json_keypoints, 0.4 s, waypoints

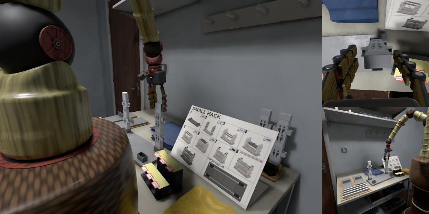R 488 260 283, 14 1 -99, 10 -99 0, 67. Base. Camera 39 -376 514, 56 78 -29, 81 -58 1
{"arm": {"points": [471.9, 258.6, 401.4, 483.7, 302.9, 282.3, 492.6, 216.9, 282.7]}, "base": [0.0, 0.0, 0.000]}

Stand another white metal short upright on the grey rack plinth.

{"arm": {"points": [472.1, 258.6, 416.6, 484.5, 303.0, 297.7, 492.9, 217.0, 297.9]}, "base": [0.2, 0.2, 0.000]}
